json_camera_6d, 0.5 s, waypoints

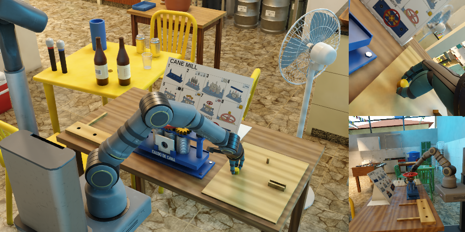R 233 201 1525, 0 85 52, 55 -44 71, 21, tips 13 20 105, 18 53 106, 4 54 106. Base. Camera 985, 0 -85 -52
{"arm": {"position": [0.233, 0.201, 1.525], "rotation": [-0.834, -0.286, 0.472, 0.552, -0.435, 0.711], "gripper": 0.021, "thumb": [0.013, 0.020, 0.105], "index": [0.018, 0.053, 0.106], "middle": [0.004, 0.054, 0.106]}, "base": [0.000, 0.000, 0.000]}

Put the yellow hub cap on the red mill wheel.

{"arm": {"position": [0.233, 0.201, 1.525], "rotation": [-0.834, -0.283, 0.474, 0.552, -0.441, 0.707], "gripper": 0.004, "thumb": [0.014, 0.035, 0.101], "index": [0.017, 0.045, 0.103], "middle": [0.004, 0.049, 0.103]}, "base": [0.000, 0.000, 0.000]}
